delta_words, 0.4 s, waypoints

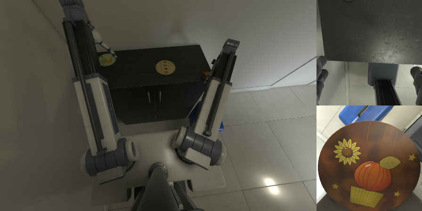R 406 628 564, 0 100 0, -61 0 -80, 126, tips 0 -90 136, 12 89 137, -12 89 137. L -329 429 530, 0 100 0, 99 0 11, 126, tips 0 75 145, 12 -74 147, -12 -74 147. Camera 635, 0 90 44, 100 0 0

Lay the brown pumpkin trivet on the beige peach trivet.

R down 3t500503502i500497502m500497502 L right 0
